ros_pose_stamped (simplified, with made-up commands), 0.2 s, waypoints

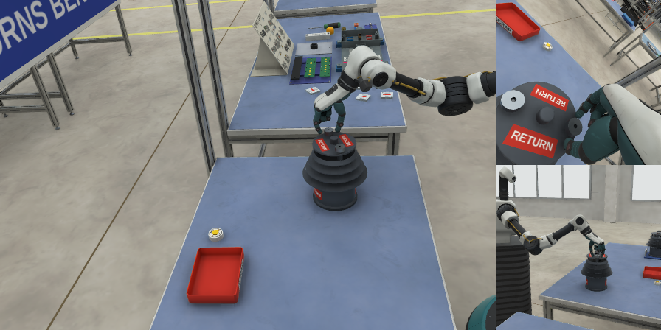R 530 -566 223, 0 0 -100, 90 -44 0, 22, tips 16 21 124, 15 73 125, 7 44 67, -10 40 59, -22 39 53. Base. Camera 1222 418 923, -32 -77 -56, -88 46 -12
pose: {position: {x: 0.5298, y: -0.5655, z: 0.2232}, orientation: {x: -0.848, y: -0.530, z: 0.000, w: 0.001}}
gripper: {position: 0.0222}
thumb: {thumb_x: 0.0157, thumb_y: 0.0213, thumb_z: 0.1245}
index: {index_x: 0.0152, index_y: 0.0729, index_z: 0.1252}
middle: {middle_x: 0.0067, middle_y: 0.0439, middle_z: 0.0674}
ring: {ring_x: -0.0098, ring_y: 0.0398, ring_z: 0.0592}
little: {little_x: -0.0215, little_y: 0.0394, little_z: 0.0532}
base: {forward: 0.0000, left: 0.0000, turn_left: 0.000}

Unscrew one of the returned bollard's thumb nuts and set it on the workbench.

pose: {position: {x: 0.5314, y: -0.5645, z: 0.2232}, orientation: {x: -0.950, y: -0.313, z: 0.000, w: 0.002}}
gripper: {position: 0.0229}
thumb: {thumb_x: 0.0151, thumb_y: 0.0206, thumb_z: 0.1245}
index: {index_x: 0.0153, index_y: 0.0727, index_z: 0.1252}
middle: {middle_x: 0.0067, middle_y: 0.0439, middle_z: 0.0734}
ring: {ring_x: -0.0098, ring_y: 0.0398, ring_z: 0.0632}
little: {little_x: -0.0215, little_y: 0.0394, little_z: 0.0582}
base: {forward: -0.0001, left: 0.0000, turn_left: -0.001}
